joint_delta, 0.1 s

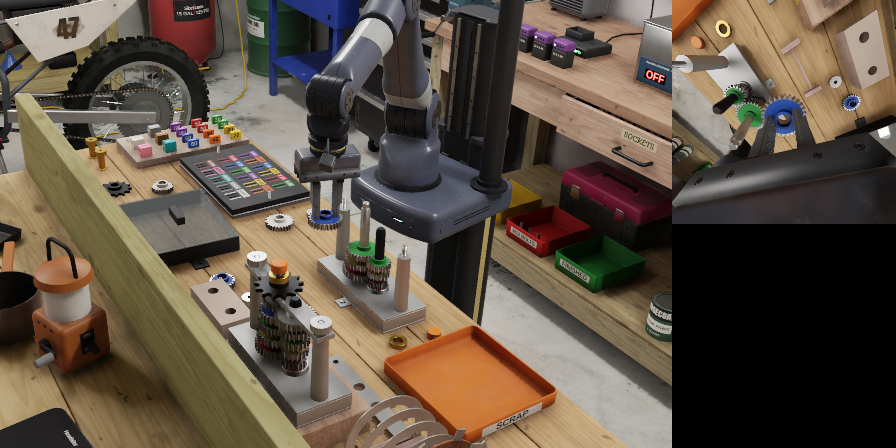R joints -26 36 65 0 78 -39, 524 230 198, 0 0 -100, 91 -42 1, 26. Torso joints 514. Base. Camera 1458 1287 959, -59 -65 -49, -75 66 3

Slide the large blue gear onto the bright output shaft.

R468436540500525527474 B500500500
